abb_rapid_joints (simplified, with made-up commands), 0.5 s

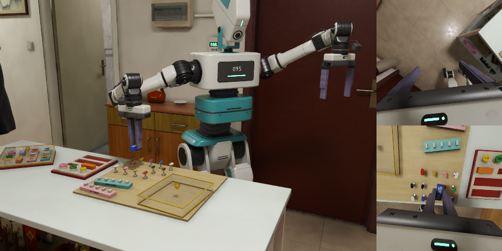R joints -46 57 64 120 77 -111 57, 229 -528 118, 1 1 -100, -83 -55 -1, 20. L joints 124 34 -111 75 -63 97 -143, 521 235 313, 0 0 -100, 0 -100 0, 128. Torso joints 357. Base. Camera 1497 -923 538, -87 43 -25, 44 90 0
T_ROB_R: MoveAbsJ [-45.7,57.1,64.0,120.0,76.9,-111.3,56.7], v10, fine, tool0;
T_ROB_R: g_MoveTo 20.5;
T_ROB_L: MoveAbsJ [124.3,34.3,-110.9,75.2,-63.1,96.9,-142.7], v10, fine, tool0;
T_ROB_L: g_MoveTo 128.0;
Set_torso [357.3];
Set_base [0.0,0.0,0.0];

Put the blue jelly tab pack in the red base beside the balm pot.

T_ROB_R: MoveAbsJ [-48.0,49.5,76.7,101.0,66.7,-113.6,69.6], v300, fine, tool0;
T_ROB_R: g_MoveTo 19.3;
T_ROB_L: MoveAbsJ [124.3,34.3,-110.9,75.3,-63.1,96.9,-142.7], v10, fine, tool0;
